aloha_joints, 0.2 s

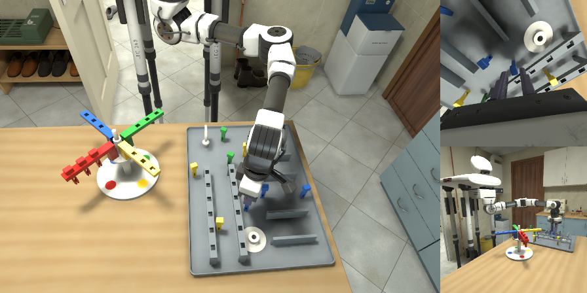R joints -60 97 93 82 82 88 96, 797 189 91, 1 0 -100, 88 -47 1, 26. Torso joints 659. Base. Camera 1158 36 761, -62 11 -78, 10 99 5
[-1.048, 1.699, 1.626, 1.438, 1.436, 1.528, 1.678, 0.23, 0.659, 0.000, 0.000, 0.000]

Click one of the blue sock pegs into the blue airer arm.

[-1.046, 1.684, 1.642, 1.437, 1.449, 1.510, 1.617, 0.23, 0.659, 0.000, 0.000, 0.000]
